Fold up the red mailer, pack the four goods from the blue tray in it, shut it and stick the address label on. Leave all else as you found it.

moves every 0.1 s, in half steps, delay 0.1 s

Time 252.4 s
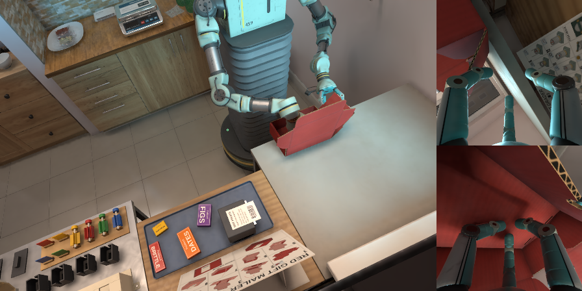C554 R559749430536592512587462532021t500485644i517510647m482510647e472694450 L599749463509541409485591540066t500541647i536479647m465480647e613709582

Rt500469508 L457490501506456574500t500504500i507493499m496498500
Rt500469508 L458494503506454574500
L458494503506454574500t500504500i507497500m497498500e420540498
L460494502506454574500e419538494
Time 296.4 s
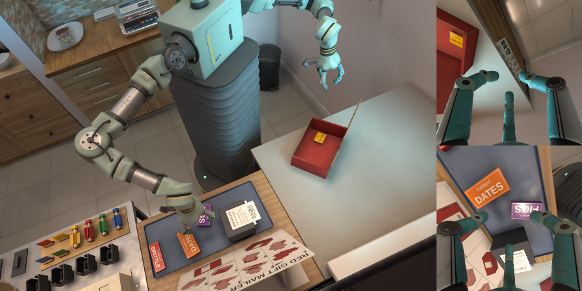C554 R438723324500600500553500585082t500451646i542524647m458524647e385632354 L590710468516598487461518591041t500529646i525485647m475485647e583655545

R409498452
R448496475
hold
R493496499
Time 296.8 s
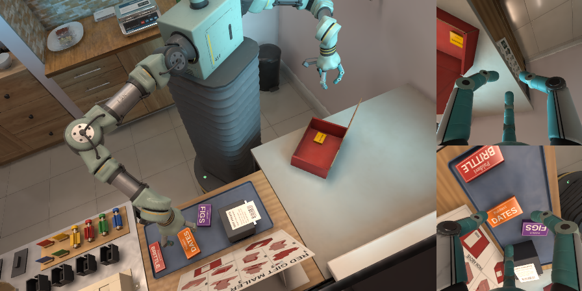C554 R425724316500600500553500585083t500450646i543525647m457525647e382625356 L590710468516598488461518591041t500529646i525485647m475485647e583655545

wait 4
R502498504
R502498506
hold
hold
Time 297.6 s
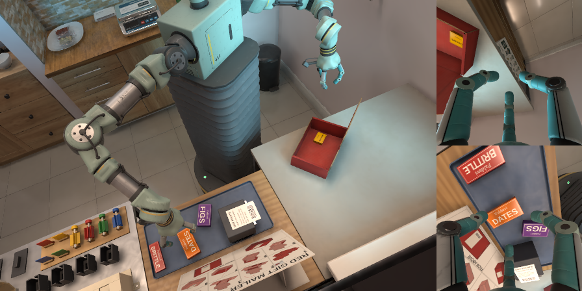C554 R424724316500600500553500585083t500450646i543525647m457525647e382625356 L590710468516598488461518591041t500529646i525485647m475485647e583655545

hold
hold
R502534504
R502570506
R502598506
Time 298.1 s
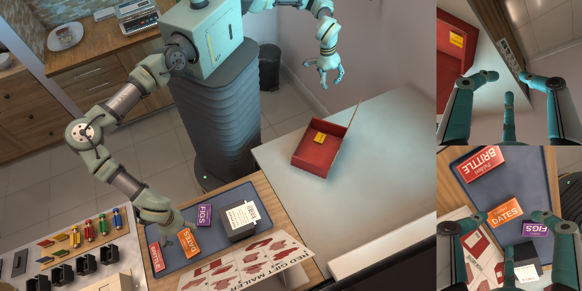C554 R424724316500600500553500585083t500450646i543525647m457525647e382625356 L590710468516598487461518591041t500529646i525485647m475485647e583655545

R504604505
R502596504
R500584504t500504500i496498500m504498500
R499558503t500505500
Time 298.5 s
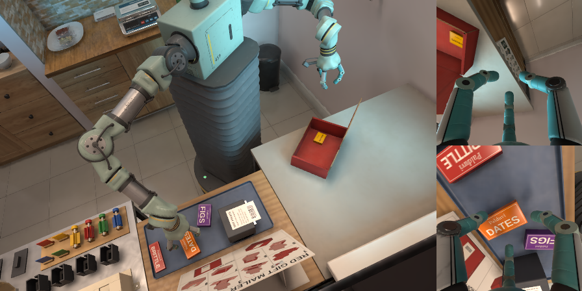C554 R425740316500600500553500585083t500450646i543525647m457525647e386636354 L590710468516598488461518591041t500529646i525485647m475485647e583655545

R499534503t500505500i496498500m504498500
R501516502t500505500i496497500m504498500
R499508503t500501500i499499500m501499500
Rt500508499i490494498m510494498
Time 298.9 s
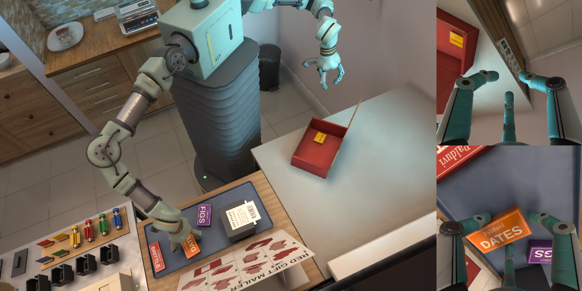C554 R425748316500600500553500585073t500456646i539522647m461522647e387642354 L590710468516598487461518591041t500529646i525485647m475485647e583655545

Rt500502500i497499500m502499500
Rt500506499i492496498m508495498
Rt500504500i495497500m505497500
Rt500515496i481489494m519489494
Rt500525492i470482487m530483487
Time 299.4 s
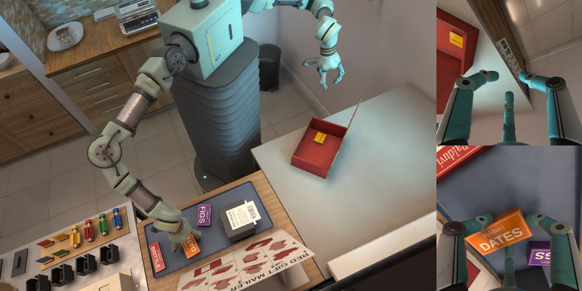C554 R425749316500600500553500585062t500460646i534519646m467519646e388643354 L590710468516598488461518591041t500529646i525485647m475485647e583655545

Rt500529490i466480483m533480483
Ri472484486
Ri482491492m527475485
Rt500522492i487494495m522476488
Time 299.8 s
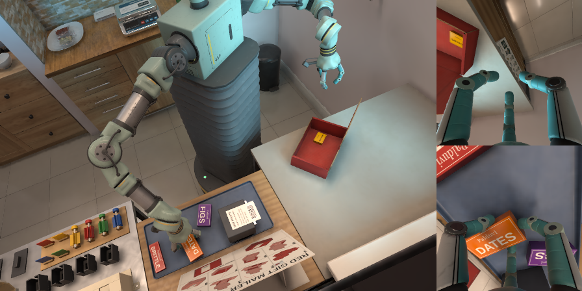C554 R425749316500600500553500585048t500463646i521511643m473522645e388643354 L590710468516598488461518591041t500529646i525485647m475485647e583655545

Rt500520493i489496496m519476489
Rt500519494i491496497m516475490
Rt500518495i492497498m515475491
Rt500517495i492498498m514475491
R501490502i493498498m514475491
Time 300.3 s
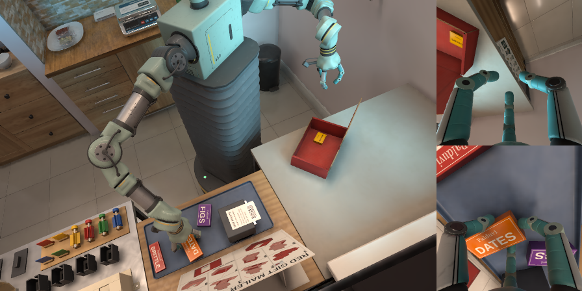C554 R425749316500600500553500585049t500463646i522512644m472521645e388643354 L590710468516598488461518591041t500529646i525485647m475485647e583655545

R501456502t500517495i495499498m513476491
R501416502t500517495i497500499
R503372503500502500500
R513350510500504500500i499500500m515476491
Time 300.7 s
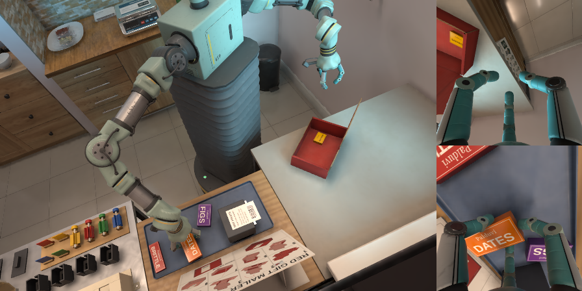C554 R425744316500600500553500585050t500462646i520513643m469519646e387640354 L590710468516598488461518591041t500529646i525485647m475485647e583655545

R546360530500512500500
R583390551500520500500t500519494i499499500m517476490
R617432569500528500500
R638464575500534500500
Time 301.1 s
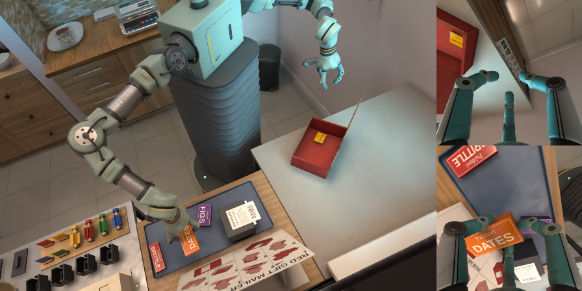C554 R431724319500600500557500582050t500461646i520513644m468518646e383627356 L590710468516598487461518590041t500529646i525485647m475485647e583655546

R649484581499538498500
R652492584499540498500i500499500
R655494585499540498500
R655494585499540498500
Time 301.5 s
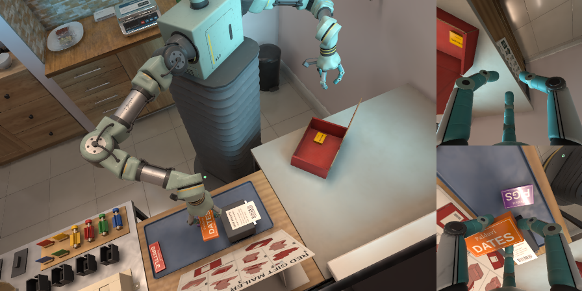C554 R453720331500600500571500570050t500461646i520513644m468518646e389638352 L590710468516598488461518591041t500529646i525485647m475485647e583655545

R655494585500538500500t499519494i501499500m518477490
R655494585500538500500
R656496587500538500500t499519494i502499501m518478490
R656496587497540499500i488493494m520481491
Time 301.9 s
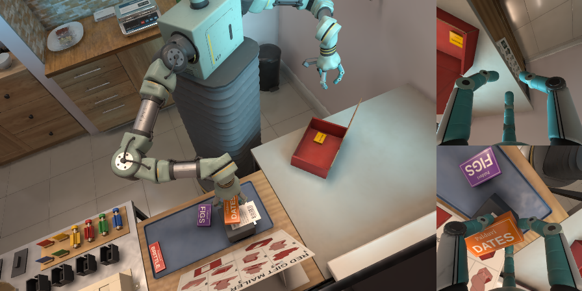C554 R477720344500600500584500554050t500462646i521512644m468518646e407655348 L590710468516598488461518591041t500529646i525485647m475485647e583655545

R655496585497540499500
R655494585497540499500t499519494i497499498m518478490
R655494585500538500500
R653494586500538500500
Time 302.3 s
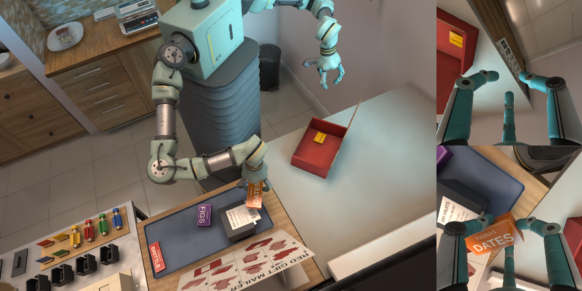C554 R501720357500600500594500535049t500462646i520511643m469518646e431663347 L590710468516598488461518591041t500529646i525485647m475485647e583655545

R653496586500538500500
R653496586499538498500e669510548
R654496588499538498500t499520494m519478490e666508561
R650496589499538498500e661506574
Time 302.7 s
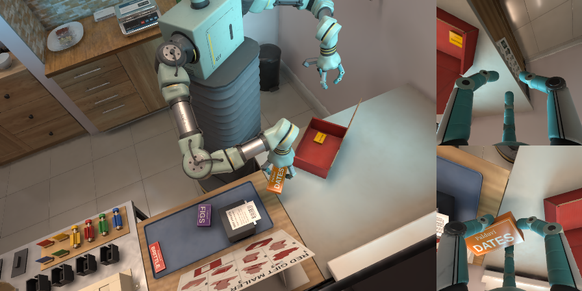C554 R525720369499600500599501516050t500462646i520511643m469518646e458665351 L590710468516598487461518591041t500529646i525485647m475485647e583655546

R647498593499536498500
R643500599499532498500
R641504604499528498500
R634510607499524498500
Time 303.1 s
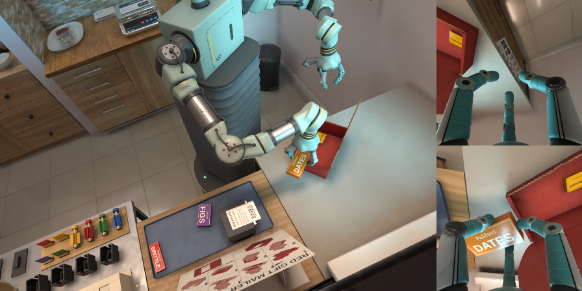C554 R549720383500600500600500496050t500462646i520511643m469518646e482666362 L590710468516598487461518590041t500529646i525485647m475485647e583655546

R618528601499520498500
R598548586499516498500
R565576559
R534598533
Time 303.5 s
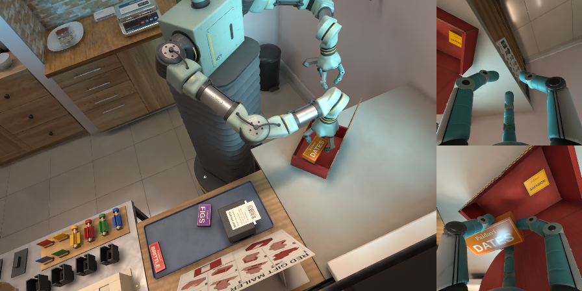C554 R569724399499600500599501484050t500462646i520511643m469518646e501665380 L591710468516598487461518590041t500529646i525485647m475485647e583655546

R510606513
R499602503t499519494i498498500
R495586498
R495566498
